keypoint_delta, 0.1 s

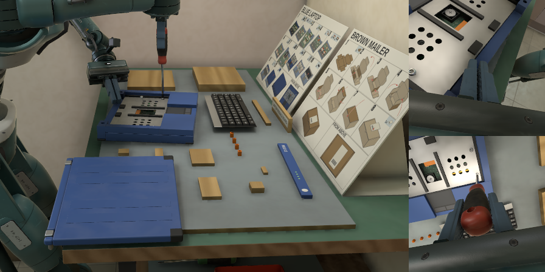R -105 306 1443, 1 100 0, 3 0 100, 33. L -229 457 1399, 34 56 -75, -91 1 -41, 3. Base. Camera 506, 1 37 93, 100 -3 0

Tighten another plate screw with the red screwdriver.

R501503501499500513501500484 L501504501493504500501504504 B500500500
